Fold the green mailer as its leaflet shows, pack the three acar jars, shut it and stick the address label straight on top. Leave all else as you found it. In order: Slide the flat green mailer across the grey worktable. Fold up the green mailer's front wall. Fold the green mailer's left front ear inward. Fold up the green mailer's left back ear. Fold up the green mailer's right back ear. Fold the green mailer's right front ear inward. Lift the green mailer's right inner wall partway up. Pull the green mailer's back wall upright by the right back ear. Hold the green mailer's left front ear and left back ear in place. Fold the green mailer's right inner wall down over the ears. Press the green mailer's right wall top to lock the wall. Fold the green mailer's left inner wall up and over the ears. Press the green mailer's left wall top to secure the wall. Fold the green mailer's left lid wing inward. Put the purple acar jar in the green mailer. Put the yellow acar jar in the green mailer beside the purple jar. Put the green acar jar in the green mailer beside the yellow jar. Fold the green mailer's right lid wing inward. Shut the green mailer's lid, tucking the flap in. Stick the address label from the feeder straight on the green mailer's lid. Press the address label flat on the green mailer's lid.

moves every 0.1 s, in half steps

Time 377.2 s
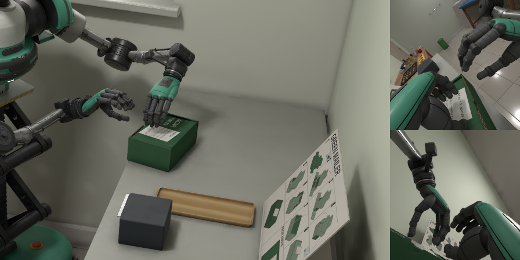C527 R471713692589524460522403490032t515524624i521570626m504570626r487571622l472572610e386719637 L491718693494598484539518591049t515485625i521421626m504421625r487420622l472418610e456702781

L499498502495502503500
L499496504484500507500
L499496507475500511500
L499496510474500512500
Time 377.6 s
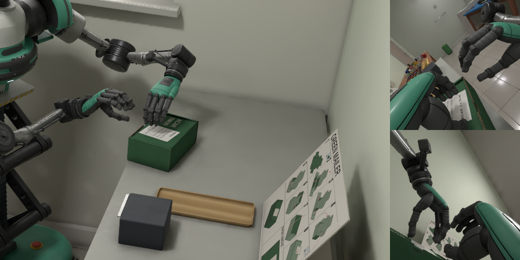C527 R471713692589524460522403490032t515524624i521570626m504570626r487571622l472572610e386719637 L491717693489596474538528588049t515485625i521421626m504421625r487420622l472418610e454704783

L499498507474500512500
L496502502474500512500
L496504499479500509500
L497502500
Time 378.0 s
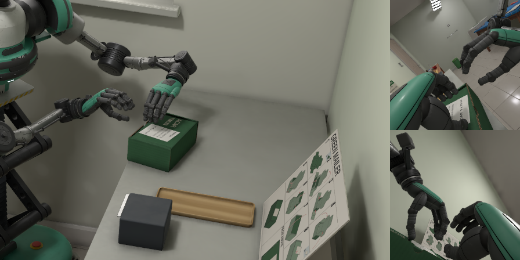C527 R471713692589524460522403490032t515524624i521570626m504570626r487571622l472572610e386719637 L490717694482589458535546582049t515485625i521421626m504421625r487420622l472418610e450708784

hold
hold
hold
L498500499
L498500496
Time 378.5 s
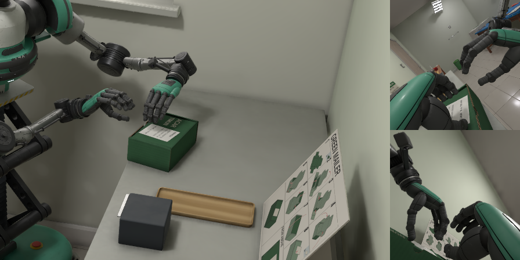C527 R471713692589524460522403490032t515524624i521570626m504570626r487571622l472572610e386719637 L490717693481588457535547581049t515485625i521421626m504421625r487420622l472418610e450708784

L497500495
L498500493
L496500492
L496500492
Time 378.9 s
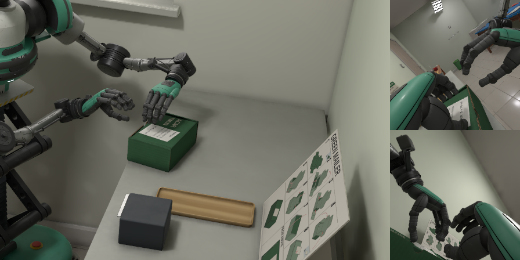C527 R471713692589524460522403490032t515524624i521570626m504570626r487571622l472572610e386719637 L489717692481588457535547581049t515485625i521421626m504421625r487420622l472418610e450709784

L495500493
L497500495
R500500500 L498502496
Lt500501500
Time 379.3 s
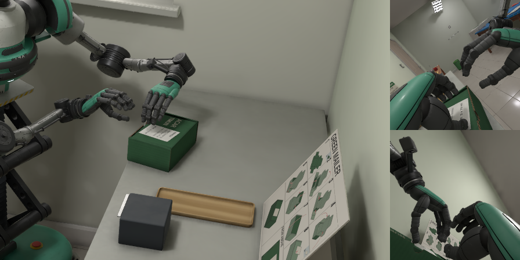C527 R471713692589524460522403490032t515524624i521570626m504570626r487571622l472572610e386719637 L489717691481589457535547581049t515485624i521421626m504421625r487420622l472418610e450709783

hold
hold
L504490498504500498500t500498500i500501500m500501500r500503500l500503500
L510480498510500495500t500493500i500503500m500502500r500506500l500506500
L518480494516500490500t501489498i500506499m500503499
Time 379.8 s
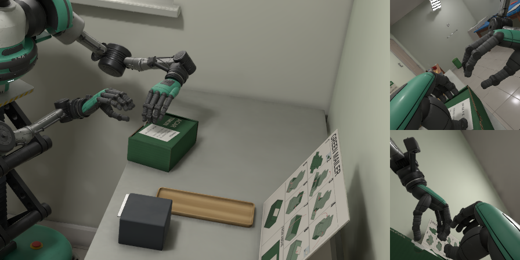C527 R471713692589524460522403490032t515524624i521570626m504570626r487571622l472572610e386719637 L490716691483590460536543583046t515483624i521422626m504422625r487423622l472421610e451707782

L525488489519500487500t501490498i500506499m500503499r500504500l500504500
L529496488520498486500t500499500i500504500m500504500r500504500
L532498487521498484500t499500502i500506501m500506501r500505500l500503500
L532498487521498484500i500503501m500510501r500505500l500504500
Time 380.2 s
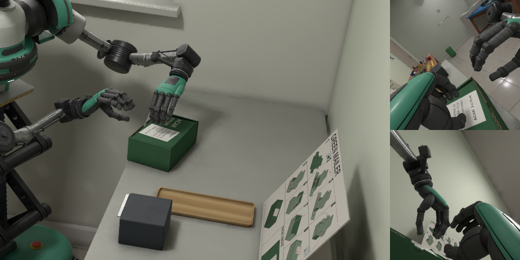C527 R471713692589524460522403490032t515524624i521570626m504570626r487571622l472572610e386719637 L496715689492596474539527588034t515476624i521429625m504427625r487429622l472426610e457702778

L530498486521498484500t500495500i500505500m500506500r500506500l500506500
L530500486521498484500t500494500i501506500m500506500r500506500
L530500486520500486500t500494500i501506500m500506500r500506500l500505500
L527502486517500486500t500496500i500506500r500506500l500506500
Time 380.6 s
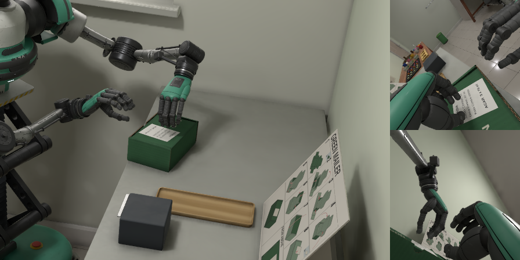C527 R471713692589524460522403490032t515524624i521570626m504570626r487571622l472572610e386719637 L503715687503599489540509591020t515471625i521436626m504436626r487437622l472432610e461696771

L526508488515500489500t500495500i500506500m500506500r500506500l500506500
L522516490t500495500i500506500m500506500r500506500l500506500
L518520491503500497500t500495500i500506500m500506500r500506500l500506500
L510522495t500495500i500507500m500506500r500506500l500506500
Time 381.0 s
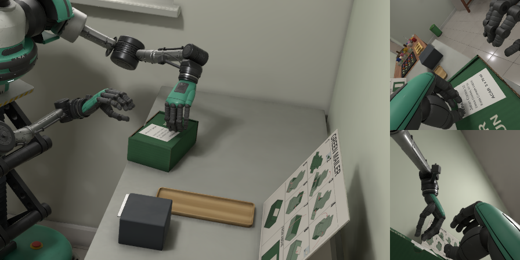C527 R471713692589524460522403490032t515524624i521570626m504570626r487571622l472572610e386719637 L508718685508600496540501592006t515465625i521443626m504444626r487444622l472440610e463694766

L504518498t500494500i500507500m500506500r500505500l501507499
L500516500t500494499
L500514500t500497499i500504499m500502499
L500516500t500492498i499504499m500502499l500501500
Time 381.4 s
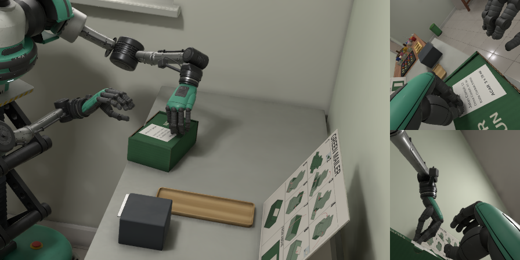C527 R471713692589524460522403490032t515524624i521570626m504570626r487571622l472572610e386719637 L508720685509599495540501592000t515461625i521450626m504449626r487449622l473447609e462695766

Lt501486495i499507497m500504498
Lt502484494i499508496
L500514497t502485495i499507497
L498510499t502486495m501502499
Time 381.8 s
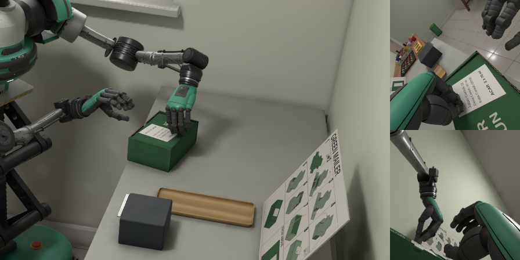C527 R471713692589524460522403490032t515524624i521570626m504570626r487571622l472572610e386719637 L508720685509599495540501592000t514458624i521450625m503451624r487449622l473447609e462695766

L497494500499500502500
L496478502496498505500
L485472508487498510500
L472476518477498515500
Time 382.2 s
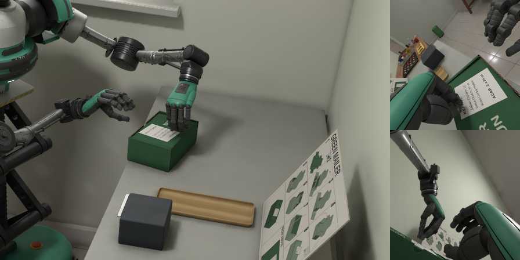C527 R471713692588525460522403490032t515524624i521570626m504570626r487571622l472572610e386719637 L507717685506599492539505592000t514457624i521449626m504451625r487449622l473447609e462695768

L462486526470498517500
L461490527466496518500e471534559
L460494526466496521500
L460496526466498521500
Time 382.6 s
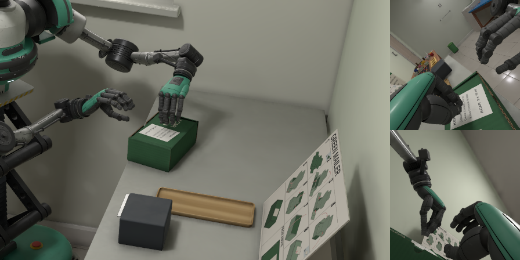C527 R471713692589524460522403490032t515524624i521570626m504570626r487571622l472572610e386719637 L498715690493595469535531589000t514457624i521449626m504451625r487449622l473447609e456702779

L458496525468498520500t502491496i500507497m500502499
L461496525469498518500t501498499i500503499m499500500
L476498516480498514500i500502499
L492500506492500506500t501498499
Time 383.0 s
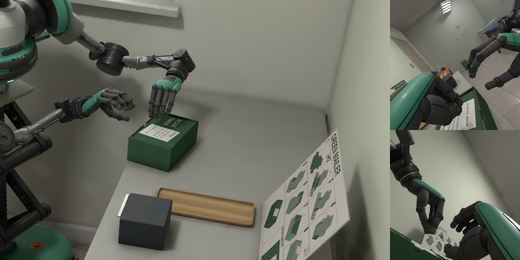C527 R471713692589524460522403490032t515524624i521570626m504570626r487571622l472572610e386719637 L491714694483585451528552581000t514458624i521449626m503451625r487449622l473447609e448709787

Lm501500500
L500500497
hold
hold
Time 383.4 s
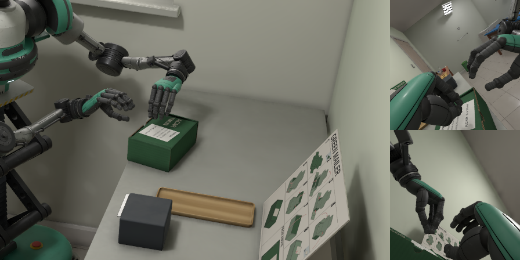C527 R471713692589524460522403490032t515524624i521570626m504570626r487571622l472572610e386719637 L491714693482585450528553580000t515459624i521448625m504450625r487449622l473447609e448709787

L499500502
L497500500
hold
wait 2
Lt503496499i501498501
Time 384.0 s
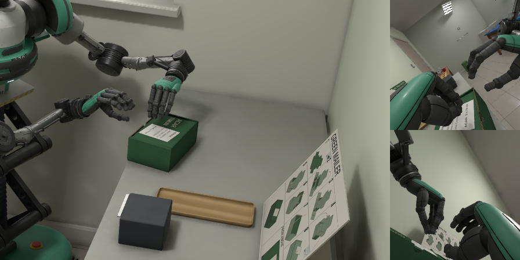C527 R471713692589524460522403490032t515524624i521570626m504570626r487571622l472572610e386719637 L490714693482585450528553580000t515459624i521448626m504450625r487449622l473447609e448709787

Lt523487495i503473504m499484506r500494502l499499501
Lt541474485i505439495m498448507r497469505l494487502
Lt542463471i504424478m499423494r495435496l486465499
Lt522457461i502442472m501425476r496426481l489446486
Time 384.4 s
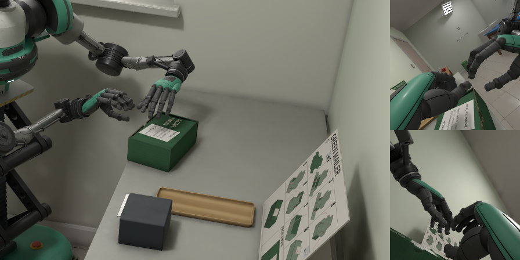C527 R471713692589524460522403490032t515524624i521570626m504570626r487571622l472572610e386719637 L490714693482585450528553580032t562427602i526377615m503383628r483399625l462421611e448709787

Lt502463464m502453475r499446475l494451479
Lt495478478m501481486r501476484l498470480
Lt497492492i498501501m500497497r501493494l498488490
Lt499507505i493523517m499523514r500507505l499498498
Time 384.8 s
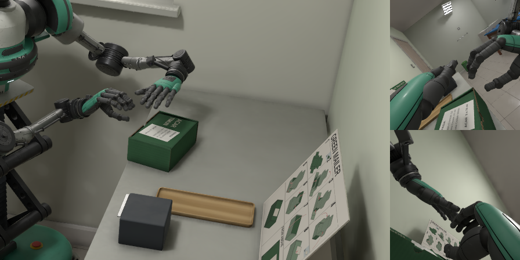C527 R471713692589524460522403490032t515524624i521570626m504570626r487571622l472572610e386719637 L490714693482585450528553580025t561398574i525362604m504355610r483362604l457381589e448709787

Lt493522514i490555527m499569514r502547517l502517511
Lt482535513i493576519m501594480r505587496l512560510
Lt470542502i498561506m503571453r507582458l519575479
Lt472535493m502530456r505545451l515554459
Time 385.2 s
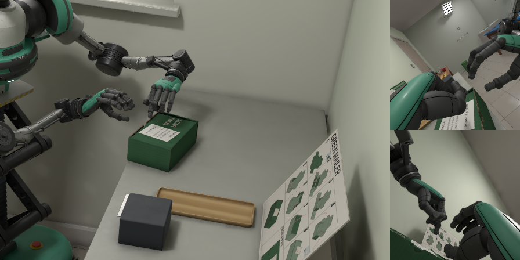C527 R471713692589524460522403490032t515524624i521570626m504570626r487571622l472572610e386719637 L490714693482585450528553580000t536439587i517442627m505454586r489457586l472456585e448709787

Lt482522494l510517467
Li500502499m500501494l503502488
Lt496503498i500502500m500500498r500500495l501500495
L500514503t497502498i500505499r500499495l500500496
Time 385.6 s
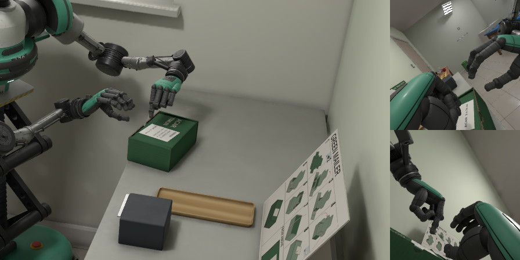C527 R471713692589524460522403490032t515524624i521570626m504570626r487571622l472572610e386719637 L490714693482585450528553580000t523454581i517447626m506456575r490460568l478462561e448709787

L499540510i500503499m500500499
L501548511i500504499
L502532507
L500514503
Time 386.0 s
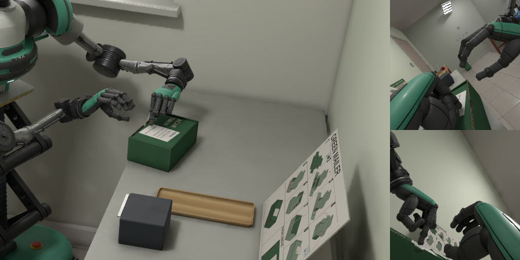C527 R471713692589524460522403490032t515524624i521570626m504570626r487571622l472572610e386719637 L491722695482585450528553580000t521456580i517452625m506457574r490460566l478462560e446711788

L498506499
L498504499
hold
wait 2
L498500499
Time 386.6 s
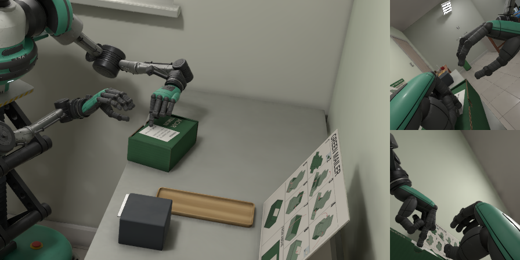C527 R471713692589524460522403490032t515524624i521570626m504570626r487571622l472572610e386719637 L490722695482585450528553580000t521456580i517452625m506457574r490460566l478462560e445712788

L498500496
L498500493
L496500492
L496500492
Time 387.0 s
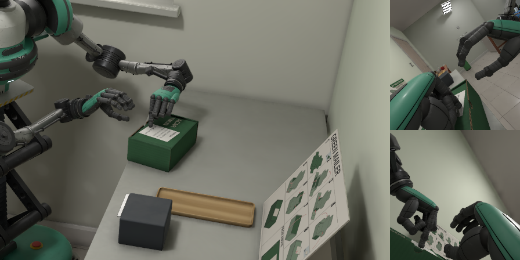C527 R471713692589524460522403490032t515524624i521570626m504570626r487571622l472572610e386719637 L490722694482585451528553580000t521456580i517452625m506457574r490460566l478462560e445712787

L497500495
L497500495
L497500495
hold
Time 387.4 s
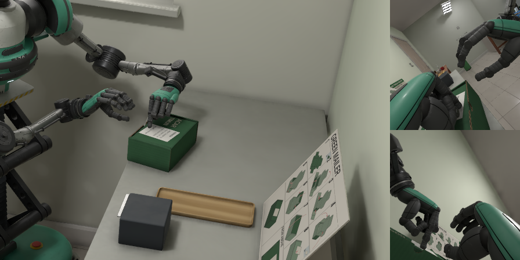C527 R471713692589524460522403490032t515524624i521570626m504570626r487571622l472572610e386719637 L489722693482585450528553580000t521456580i517452625m506457574r490460566l478462560e445712787

L500500497
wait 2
L500502500
L499502502
L497494500
L498484496
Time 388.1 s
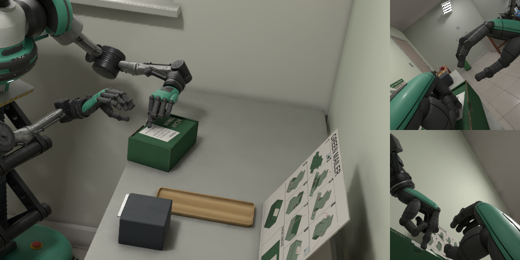C527 R471713692589524460522403490032t515524624i521570626m504570626r487571622l472572610e386719637 L489722693482585450528553580000t521456580i517452625m506457574r490460566l478462560e445712787

L497482485
L494488474
L490496468
L492500467
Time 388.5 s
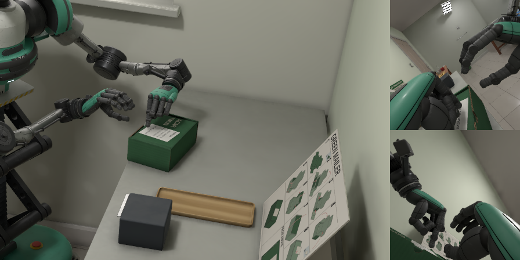C527 R471713692589524460522403490032t515524624i521570626m504570626r487571622l472572610e386719637 L488720688482585451528553580000t521456580i517452625m506457574r490460566l478462560e447712784

L494506474
L494514485
L497516495
L498512499
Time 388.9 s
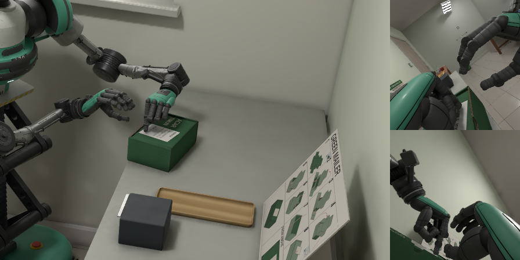C527 R471713692589524460522403490032t515524624i521570626m504570626r487571622l472572610e386719637 L487722684482585451528553580000t521456580i517452625m506457574r490460566l478462560e446713782

L502496501
L504484501
L517482501
L530488505
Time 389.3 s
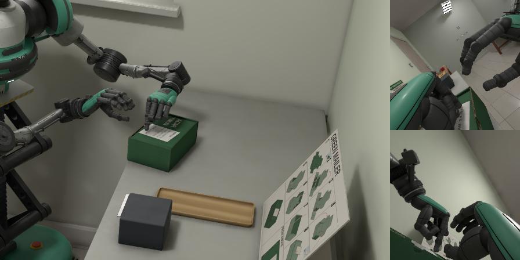C527 R471713692589524460522403490032t515524624i521570626m504570626r487571622l472572610e386719637 L488720685482585451528553580000t521456580i517452625m506457574r490460566l478462560e447712781

L537494505
L537500505
L529506503
L517512501
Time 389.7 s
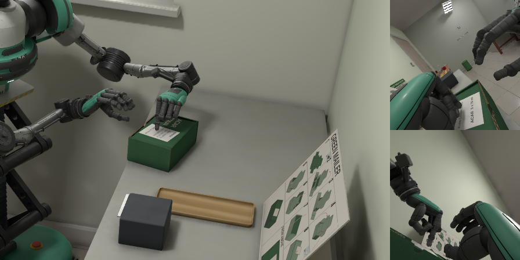C527 R471713692589524460522403490032t515524624i521570626m504570626r487571622l472572610e386719637 L496720686482585450528553580000t521456580i517452625m506457574r490460566l478462560e451710778

L507516501
L502512501
L500496500
L501484496
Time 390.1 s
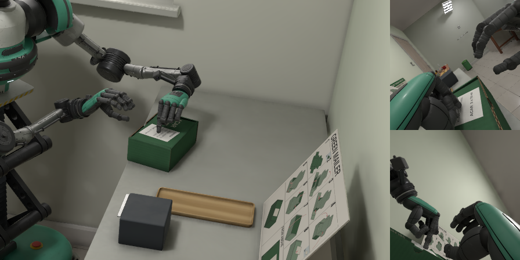C527 R471713692589524460522403490032t515524624i521570626m504570626r487571622l472572610e386719637 L497722686482585450528553580000t521456580i517452625m506457574r490460566l478462560e451710777

L509484484
L515490473
L518494466
L518498466
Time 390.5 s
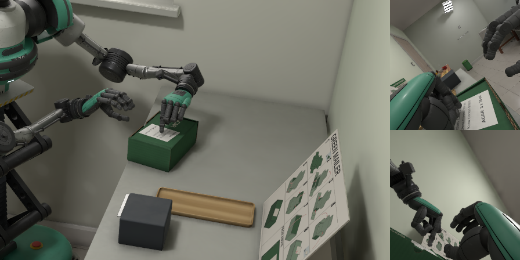C527 R471713692589524460522403490032t515524624i521570626m504570626r487571622l472572610e386719637 L499720681482585451528553580000t521456580i517452625m506457574r490460566l478462560e453709772

L514506475
L507514485
L502516494
L501514498
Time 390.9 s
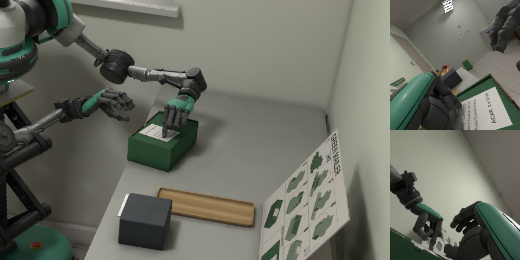C527 R471713692589524460522403490032t515524624i521570626m504570626r487571622l472572610e386719637 L501722677482585451528552580000t521456580i517452625m506457574r490460566l478462560e454708768

hold
hold
hold
R471478481502500507500 L499490502
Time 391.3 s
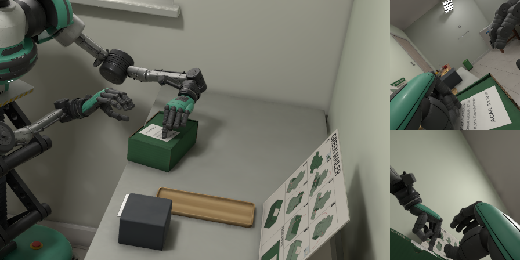C527 R471713692589524460522403490032t515524624i521570626m504570626r487571622l472572610e386719637 L501722677482585450528553580000t521456580i517451625m506457574r490460566l478462560e454708768

R444456463507500514500 L499474504i500501500e507490511
R431444452507500516500 L498464512
R434448454507502516500e467488449 L495464522
R443454462507502514500e474488460 L494464545
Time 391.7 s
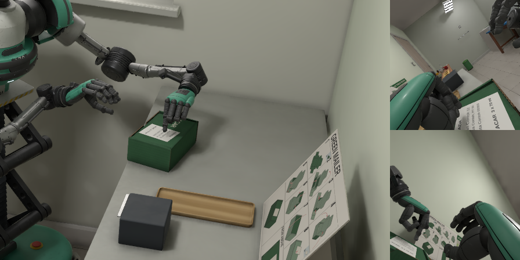C527 R459704684585536462533407486032t515524624i521570626m504570626r487571622l472572610e379717626 L501716679483585451528552580000t521456580i517452624m506457574r490460566l478462560e455706771

R455462473505502510500e481490470 L493462564
R475480484 L492460580
R490492494500500503500 L490458586
L489458587
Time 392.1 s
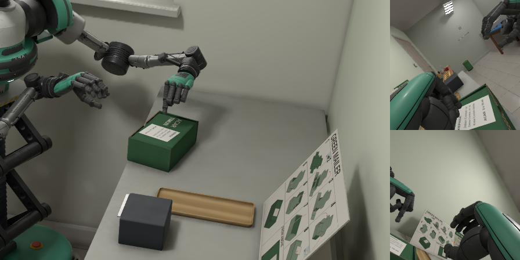C527 R452699680583541463537409483032t515524624i521570626m504570626r487571622l472572610e376716622 L500708695483585450528552580000t521456580i517452624m506457574r490460566l478462560e453705782

L490460583
L492466572
L493472557
L496484533
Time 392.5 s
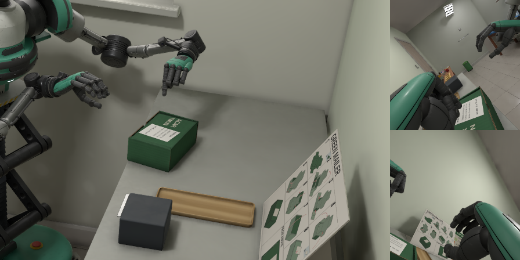C527 R452699680583541463537409483032t515524624i521570626m504570626r487571622l472572610e376716622 L498701710483585450528553580000t521456580i517452624m506457574r490460566l478462560e450703792

L498494512
hold
hold
Lt500500502i500497501m500500501
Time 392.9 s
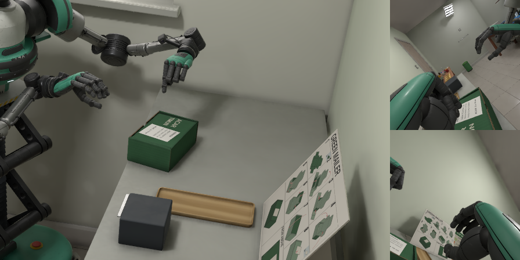C527 R452699680583541463537409483032t515524624i521570626m504570626r487571622l472572610e376716622 L498700711482585451528553580000t521456580i517452624m506457574r490460566l478462560e450702793

Lt499502518i499484504m500499510r500501505l500500501
Lt497519538i500462504m499487533r499498526l501503514
Lt495542540i502453500m498457547r498472551l498490538
Lt495551522i504466497m499443536r498444548l494457545
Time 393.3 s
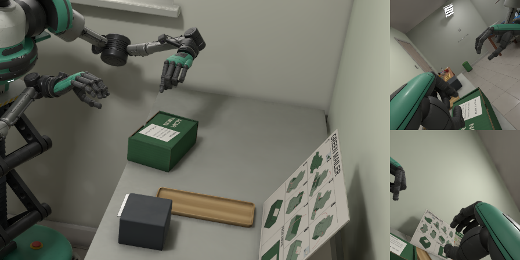C527 R452699680583541463537409483032t515524624i521570626m504570626r487571622l472572610e376716622 L498700711482585451528553580030t518474619i517416629m505442611r489456598l478464579e450702793

Lt498533505i502484497m499453514r499445525l493437526
Lt499517498i502489497m500477501r500467504l496449503
Lm500492499r500485498l501479495
Lt500505499r500490498l501491495
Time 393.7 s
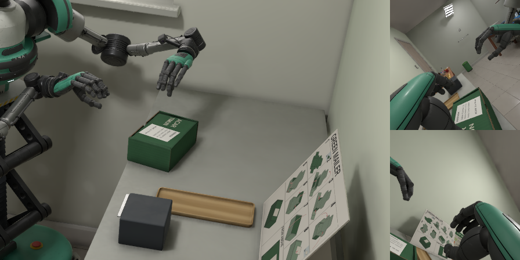C527 R452699680583541463537409483032t515524624i521570626m504570626r487571622l472572610e376716622 L498700711482585451528553580096t515510624i520397625m504395625r488400623l472400605e450702793

Li501497499m500499500l500495497
hold
Ll500500501
Ll500501501
